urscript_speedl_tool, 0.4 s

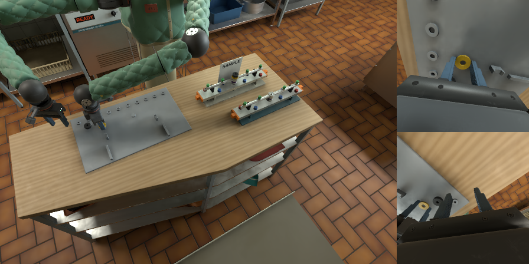R -591 858 592, 0 100 0, -100 0 3, 52. L -431 917 633, 0 100 0, 47 0 -88, 34. Base. Camera 938, 4 84 55, 100 -5 0

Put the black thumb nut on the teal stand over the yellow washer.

speedl(in_tool([0.000, 0.000, 0.000, 0.00, 0.00, 0.00]), a=5) # right
rq_move(136) # right
speedl(in_tool([-0.002, -0.001, -0.016, 0.00, 0.00, 0.00]), a=5) # left
rq_move(255) # left
set_base([0.000, 0.000, 0.000])
